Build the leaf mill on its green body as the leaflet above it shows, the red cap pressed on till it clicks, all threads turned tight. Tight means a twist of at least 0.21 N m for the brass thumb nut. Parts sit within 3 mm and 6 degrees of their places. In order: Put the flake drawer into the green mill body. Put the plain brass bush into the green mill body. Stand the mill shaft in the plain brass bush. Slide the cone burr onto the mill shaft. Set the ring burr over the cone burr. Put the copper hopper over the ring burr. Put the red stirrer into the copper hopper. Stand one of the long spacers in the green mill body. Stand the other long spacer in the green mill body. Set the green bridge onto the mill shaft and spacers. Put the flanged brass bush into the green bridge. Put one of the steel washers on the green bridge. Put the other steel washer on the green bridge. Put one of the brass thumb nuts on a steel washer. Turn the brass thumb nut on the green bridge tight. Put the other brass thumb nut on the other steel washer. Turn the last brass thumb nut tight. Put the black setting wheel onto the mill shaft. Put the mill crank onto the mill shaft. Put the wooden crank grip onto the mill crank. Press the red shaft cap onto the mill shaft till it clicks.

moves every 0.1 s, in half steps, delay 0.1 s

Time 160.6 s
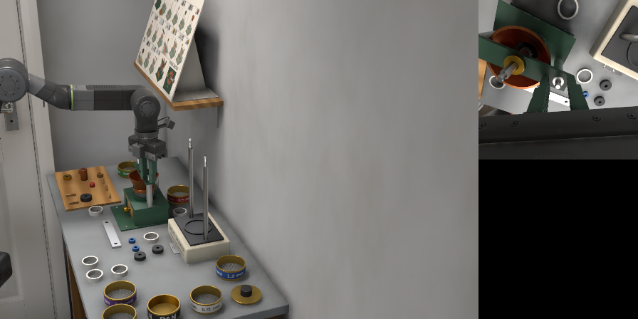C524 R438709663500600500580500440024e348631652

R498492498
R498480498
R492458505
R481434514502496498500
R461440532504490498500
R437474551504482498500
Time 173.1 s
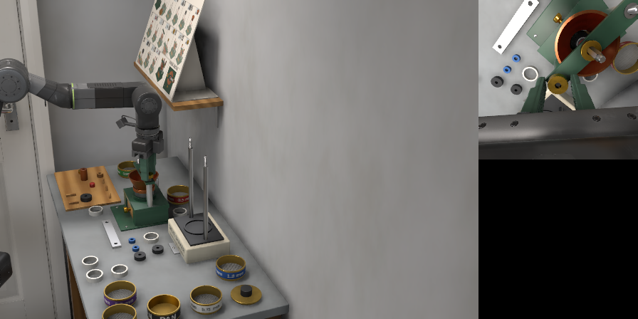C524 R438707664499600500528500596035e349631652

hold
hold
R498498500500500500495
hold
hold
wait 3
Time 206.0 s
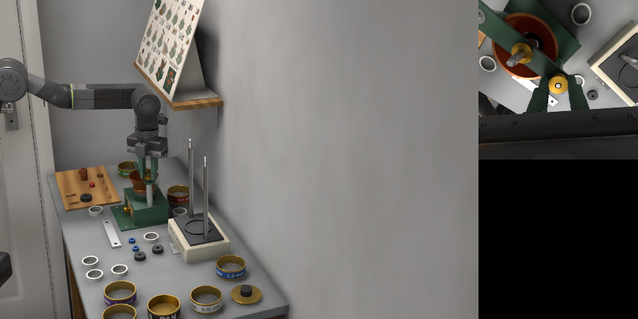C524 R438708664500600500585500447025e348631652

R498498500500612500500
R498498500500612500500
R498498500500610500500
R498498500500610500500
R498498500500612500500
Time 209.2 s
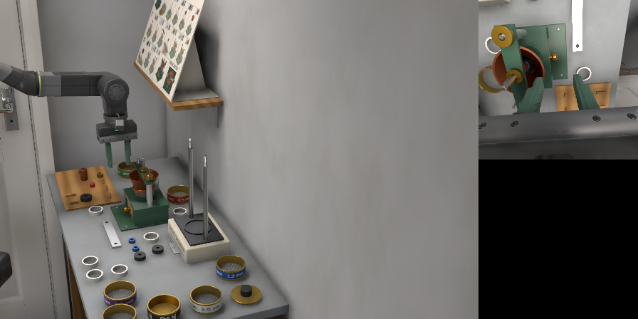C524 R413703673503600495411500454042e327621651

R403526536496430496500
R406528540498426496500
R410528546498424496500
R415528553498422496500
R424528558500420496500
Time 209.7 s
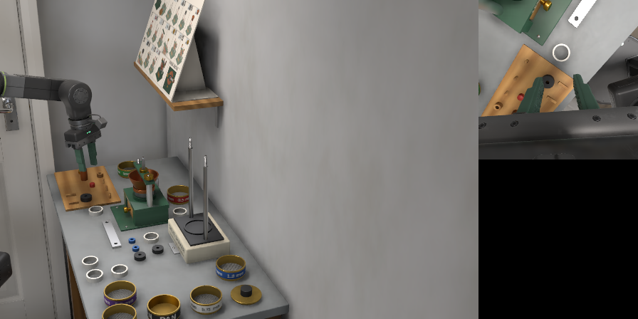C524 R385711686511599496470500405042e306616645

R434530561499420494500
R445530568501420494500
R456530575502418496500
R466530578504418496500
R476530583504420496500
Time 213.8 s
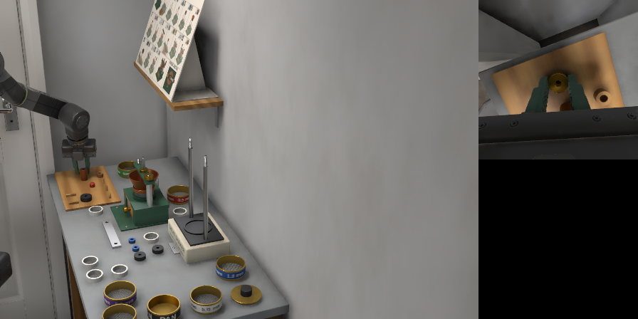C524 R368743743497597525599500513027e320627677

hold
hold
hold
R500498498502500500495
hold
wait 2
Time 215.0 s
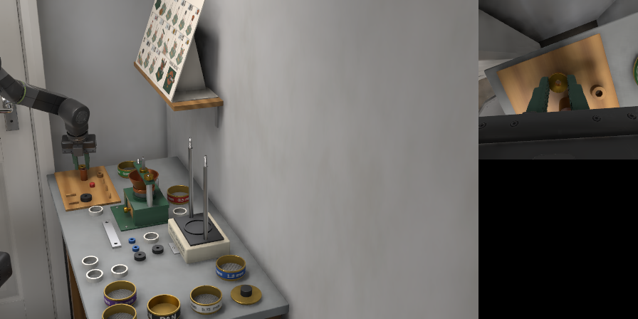C524 R369735742496596526599500514025e318624671

R561442445500492500500
R570450438500492500500
R572454436498492500500
R572456436498490500500
R572458436500490500500
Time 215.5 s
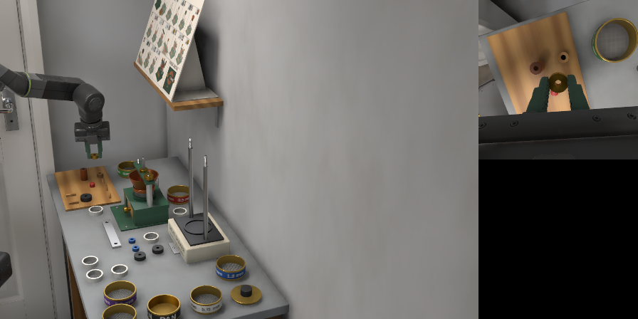C524 R387720726494597525598501522025e323622663

R572456436500492498500
R570456436500492498500
R570456438500490500500
R572456438500490500500
R572456436498492500500
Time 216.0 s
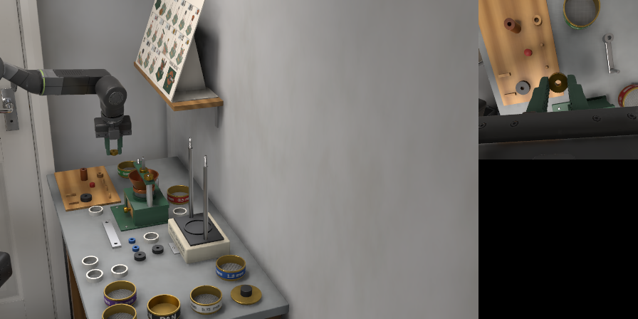C524 R407708709491596525595500531025e332624658

R568456437498492500500
R564460441500492498500
R557466448500492498500
R537486466
R516504484500498500500
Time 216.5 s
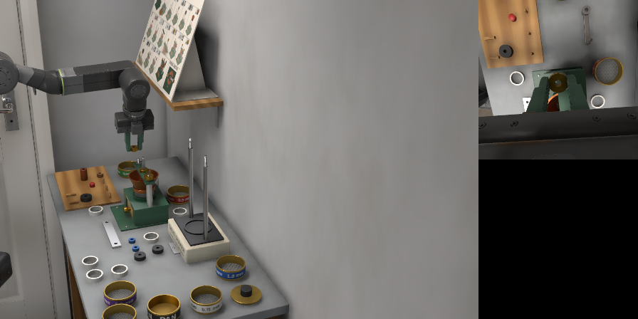C524 R425697693490597524592500538025e342628656

R504508496
hold
hold
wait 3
R496498500
hold
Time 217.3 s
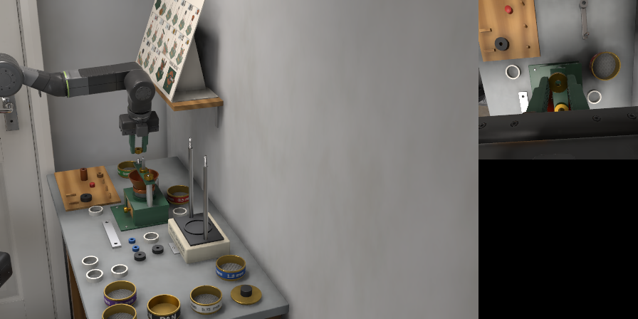C524 R427699692490597524592500538025e343629656

hold
hold
R498508500
R498516500
R498518498
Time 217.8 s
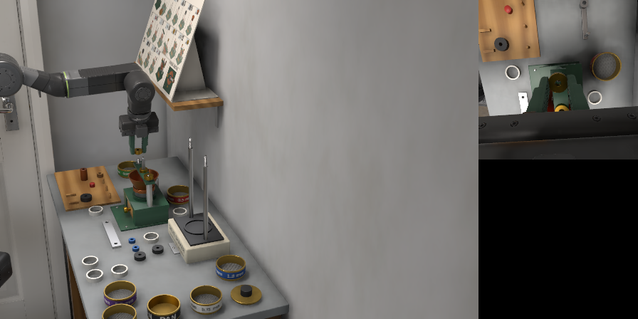C524 R426701693490597524592500539025e343629656

R498516498
R498512500
R498508500
hold
hold
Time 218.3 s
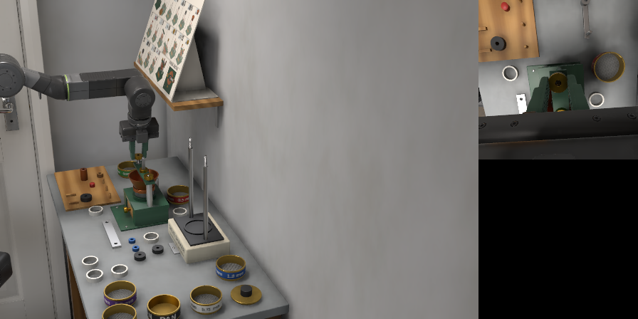C524 R426704692490597524592500538025e344629656

hold
R498502500
R498506500
R498508498
R498506498
R498504500
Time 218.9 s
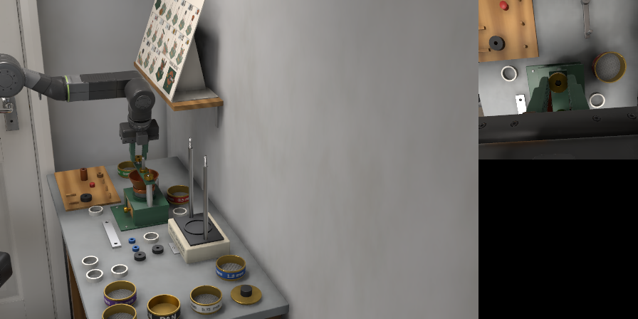C524 R426706692490597524592500538026e344629656

hold
hold
R498500500500500500510
hold
hold
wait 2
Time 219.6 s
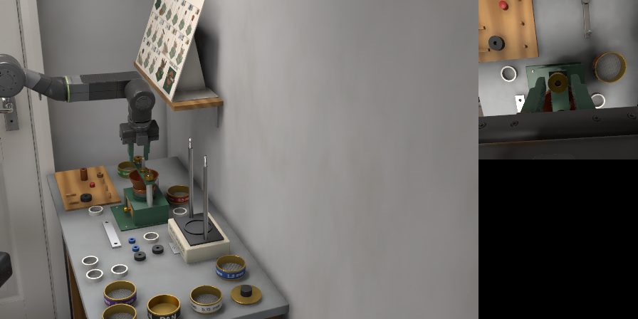C524 R426706692490597524592500538036e344629657

hold
R496500498498488498500
R496500498491468495500
R496500498487454491500
R498500500485448490500
R498500498487448487500
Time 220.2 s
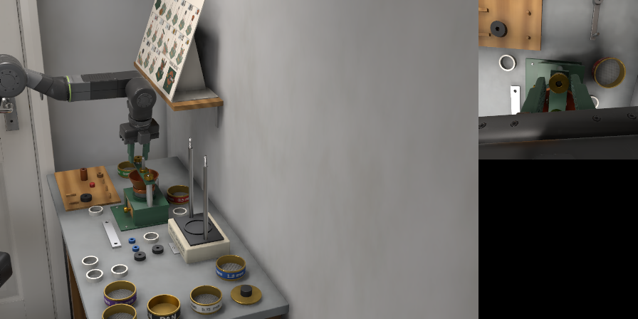C524 R426706692489598514579500561036e344630660

R498500500489450487500
R498500498491450487500
R500500500490450485500
R500498500493462489500
R498498500497482494500
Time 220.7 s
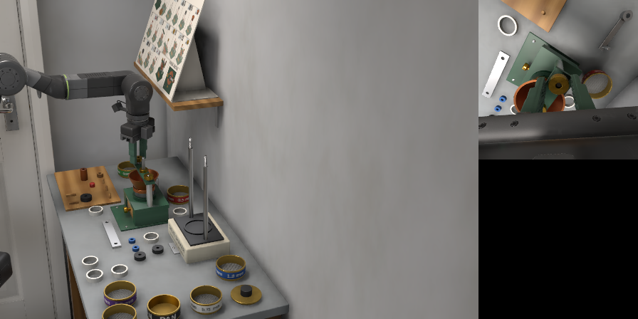C524 R426707692498600500542500591036e341629662

hold
hold
R498498500500500500495
hold
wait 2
R498498498500500500495
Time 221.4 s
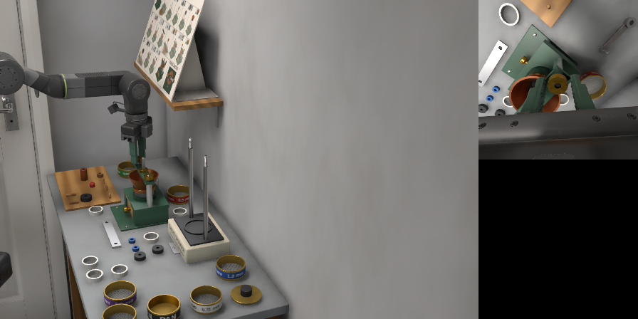C524 R426707692500600500538500593031e341629662

hold
R498498500500500500495
hold
R498498500500508500495
R498498500500548500500
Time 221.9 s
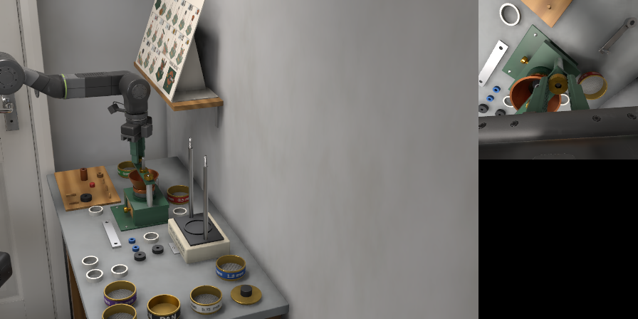C524 R426707692499600500538500592026e341629662

R498498500500590500500
R498498500500608500504
R498498498500612500500
R498498498500612500500
R498498498500612500500
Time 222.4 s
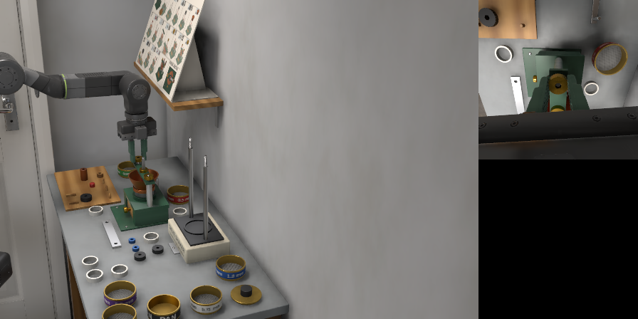C524 R426707692499600500592500539025e341629662

R498498498500612500500
R498498498500612500500
R498498498500612500500
R498498498500610500500
R496498498500610500500
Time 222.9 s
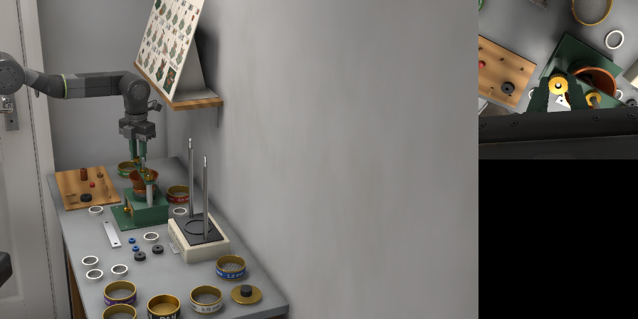C524 R426707692500600500571500430025e341629662

R496498500500612500500
R496498500500612500500
R496498500500612500500
R496498500500612500500
R496498500500612500500
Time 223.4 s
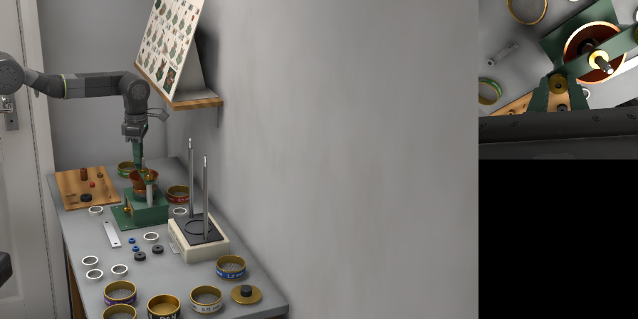C524 R427707692500600500483500402025e341629662

R496498500500612500500
R496498500500610500500
R496498500500610500500
R496498500500612500500
R498498500500612500500
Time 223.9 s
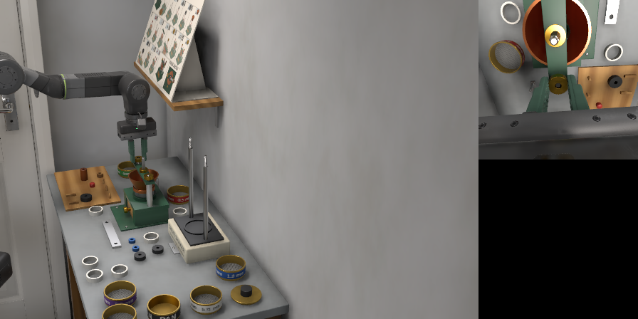C524 R426707692500600500402500478025e341629662

R498498500500612500500
R498498500500612500500
R498496500500604500500
R498496500500564500500
hold
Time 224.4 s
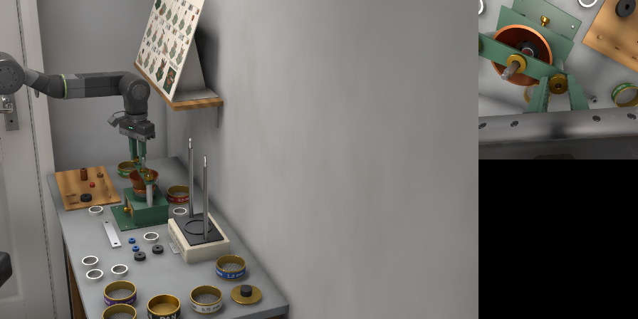C524 R426707692500600500429500570025e341629662

hold
hold
R498496500500500500510
hold
hold
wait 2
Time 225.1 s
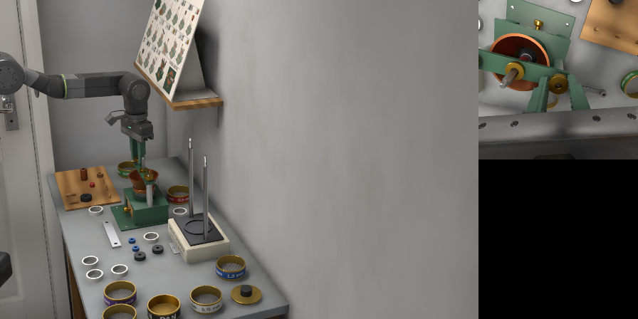C524 R426707692500600500431500573035e341629662

hold
R498500500500476500500
R498500500500430500500
R498500498500400500500
R498498498500392500500
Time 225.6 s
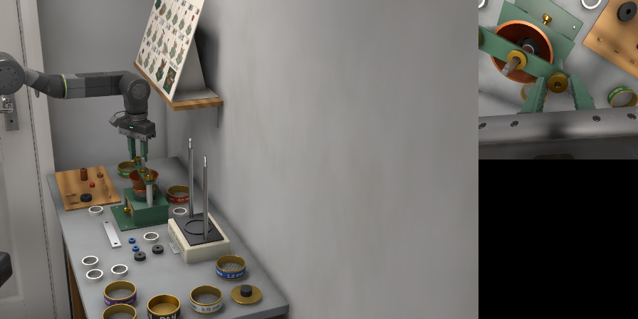C524 R426707692500600499406500535035e341629662

R498498498500390500500
R498498498500388500500
R498498498500390500500
R498498500500390500500
R498498500500390500500
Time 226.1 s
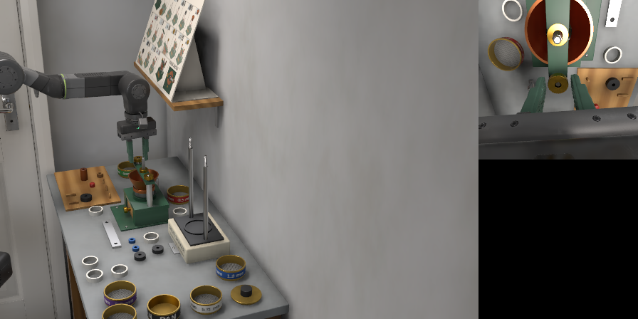C524 R426707692500600500423500436035e341629662

R498500500500390500500
R498500498500390500500
R498498498500390500500
R498498498500390500500
R498498500500390500500
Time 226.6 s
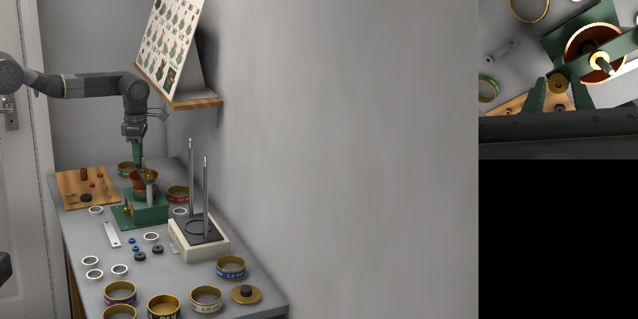C524 R426707692500600500519500402035e341629661

R498498500500390500500
R498498500500390500500
R498498498500390500500
R498498498500390500500
R498498498500390500500
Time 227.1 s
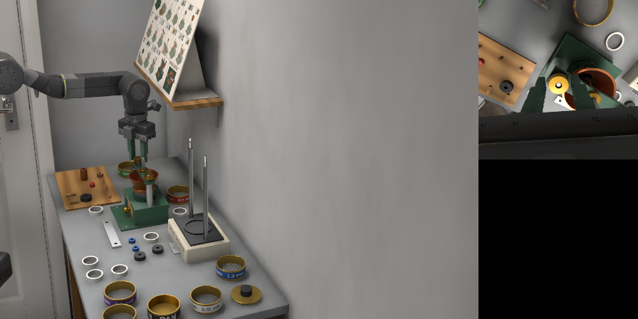C524 R426707692500600501595500468035e341629661

R498500500500390500500
R498500500500390500500
R498498500500390498500
R498498498500390498500
R498498498500390500500
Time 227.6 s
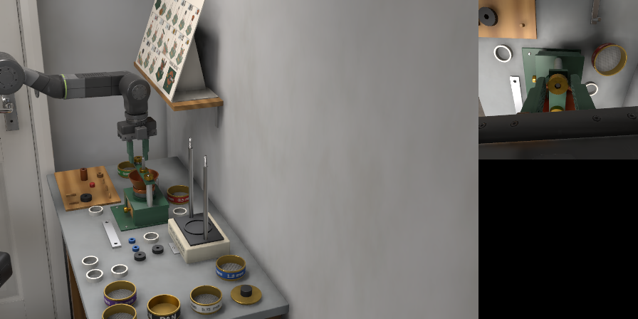C524 R426707692500600500574500567035e341629662

R498498498500390500500
R498498498500390500500
R498498500500416500500
R498500500500460500500
hold
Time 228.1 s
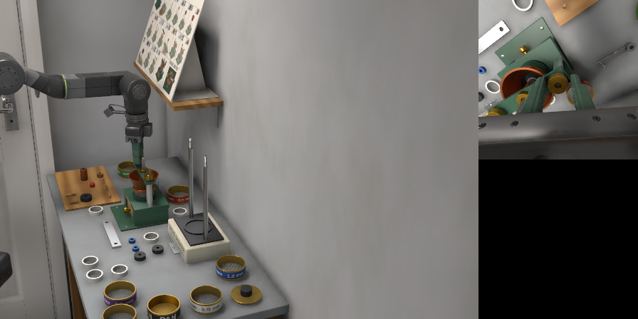C524 R426707692499600500503500600035e341629662

hold
hold
R498498498500500500495
hold
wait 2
R498498500500502500495
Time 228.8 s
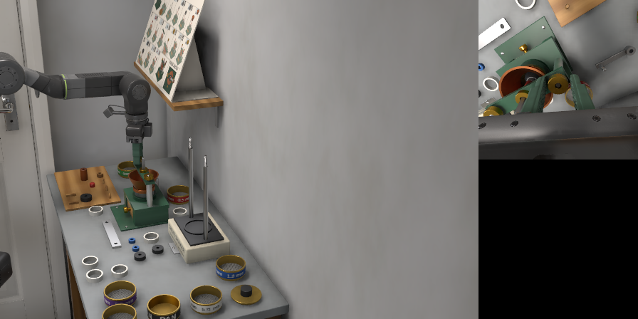C524 R426707692499600500503500600030e341629662

hold
R498498500500500498495
hold
R498498500500524500495
R498498500502570500500
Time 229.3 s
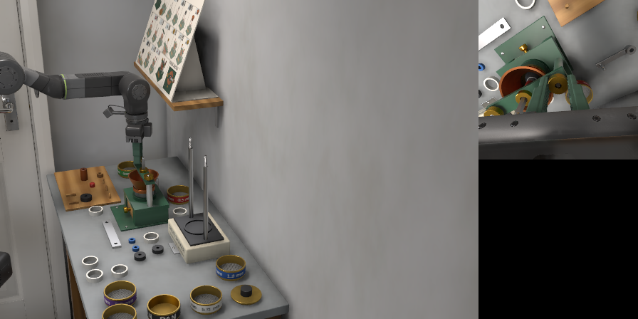C524 R426707692500600499506501600026e341629662

R498498500502600500504
R498498500500610500500
R498498500500610500500
R498498500500610500500
R498498500500610500500
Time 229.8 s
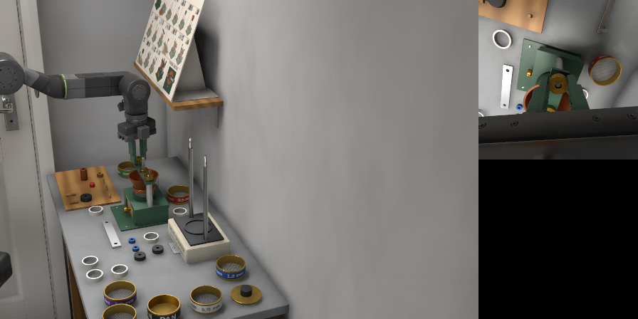C524 R426707692500600500585500553025e341629662

R498498500500610500500
R498498500500610500500
R498498500500610500500
R498498500500610500500
R498498500500610500500
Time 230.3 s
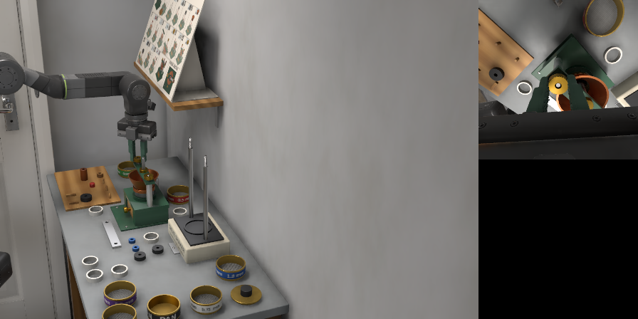C524 R426707692500600500592500461025e341629662

R498498500500610500500
R498498500500610500500
R498496500500610500500
R498496500500610500500
R498496500500610500500
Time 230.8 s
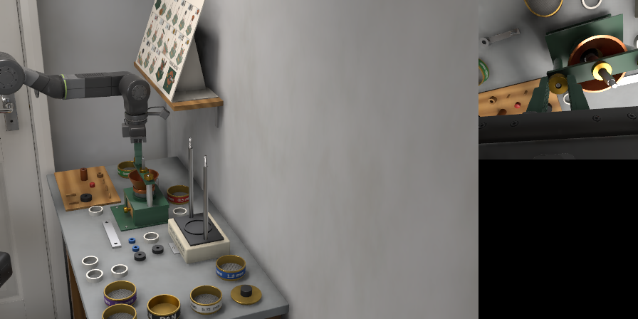C524 R426707692500600500512500401025e341629662

R498496500500610500500
R498496500500610500500
R498496500500610500500
R498496500500610500500
R498496500500610500500
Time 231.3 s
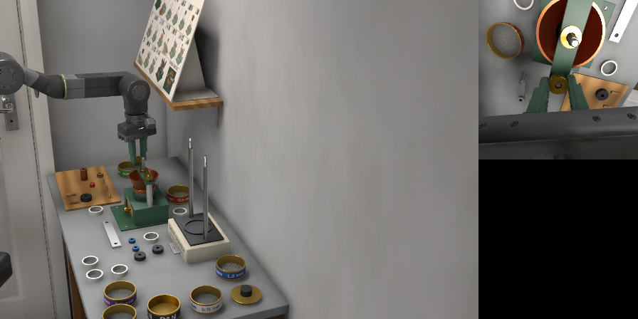C524 R426707692500600500414500450025e341629662

R498496500500610500500
R498496500500610500500
R498496500500610500500
R498496500500610500500
R498496500500586500500
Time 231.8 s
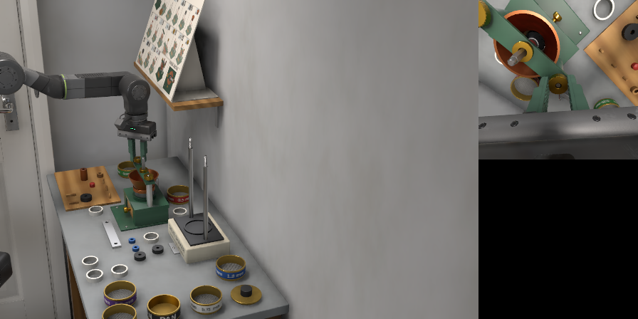C524 R426707692500600500414500550025e341629662

R498496500500542500500
hold
hold
R498496500500498500510
hold
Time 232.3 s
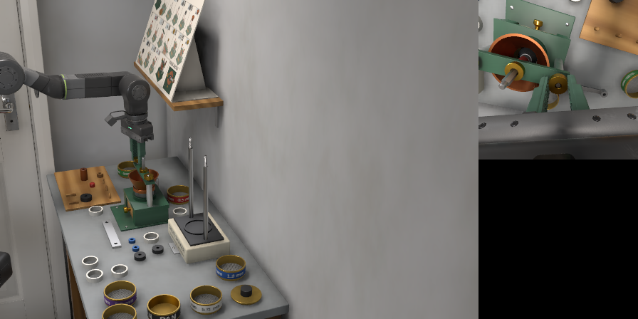C524 R426708692500600500432500573025e341629662

hold
hold
R498500498500492500500
R498498498500454500500
R498498498500412500500
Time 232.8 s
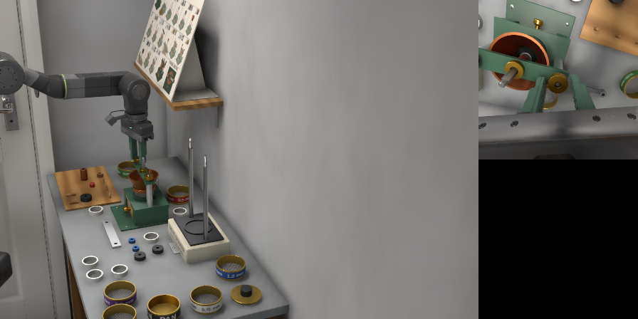C524 R426707692500600500430500571035e341629662

R498498498500392500500
R498500498500390500500
R498498500500390500500
R498498500500390500500
R498498500500390500500
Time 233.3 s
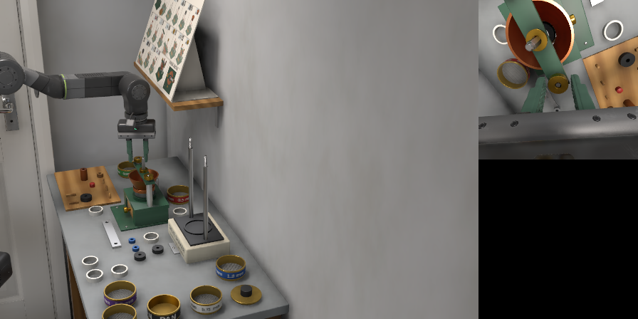C524 R426707692500600500404500473035e341629662

R498500498500390500500
R498498498500390500500
R498498498500390500500
R498498500500390500500
R498498500500390500500
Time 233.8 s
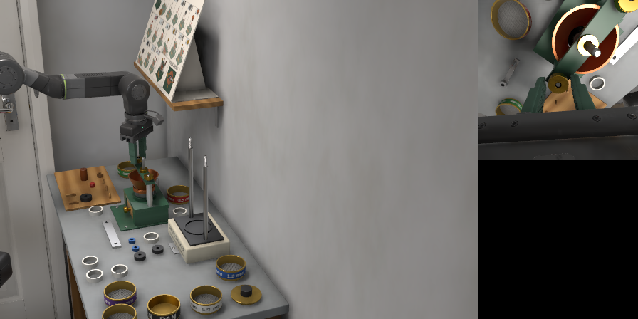C524 R426707692500600500466500406035e341629662

R498498500500390500500
R498498498500390500500
R498500498500390500500
R498500498500390500500
R498498500500390500500
